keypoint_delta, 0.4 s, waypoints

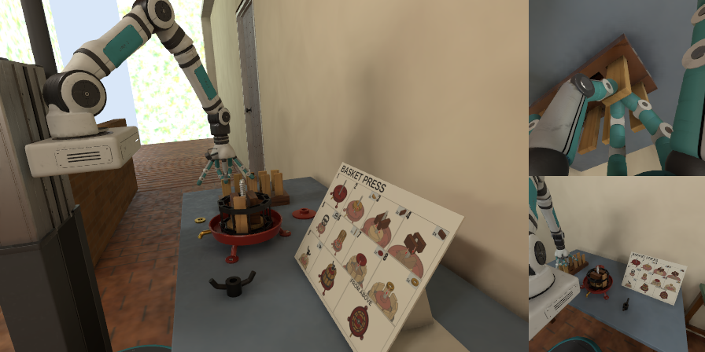R -181 338 1267, 0 100 0, -18 0 98, 9, tips 0 -12 146, 105 -34 136, 7 11 145, -7 11 146, -105 -34 136. Base. Camera 470, -2 26 97, 100 7 0

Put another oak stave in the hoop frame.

R501475501496500507500500489t500511494i494502504m494491494r506490494l504501503 B500500500
